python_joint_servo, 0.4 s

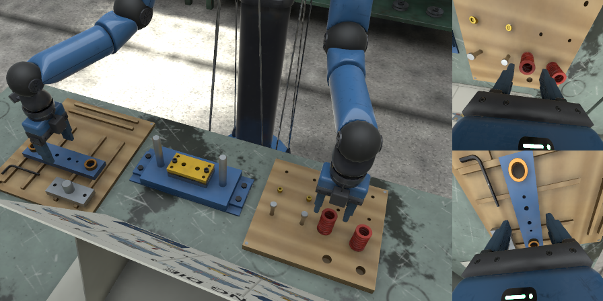R joints 26 25 68 0 -93 -107, 533 -433 60, -1 0 -100, -99 14 1, 73. L joints 6 25 73 0 -97 -14, 585 267 88, 1 0 -100, 14 99 0, 53. Torso joints 825. Base. Camera 1112 138 842, -64 -14 -75, -22 98 1
right.servo_j([0.446, 0.428, 1.193, -0.003, -1.628, -1.873])
right.gripper.move(0.073)
left.servo_j([0.103, 0.435, 1.270, 0.005, -1.700, -0.241])
left.gripper.move(0.053)
torso.move(0.825)
base.move(0.000, 0.000, 0.000)

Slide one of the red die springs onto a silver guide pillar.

left.servo_j([0.102, 0.434, 1.213, 0.006, -1.651, -0.232])
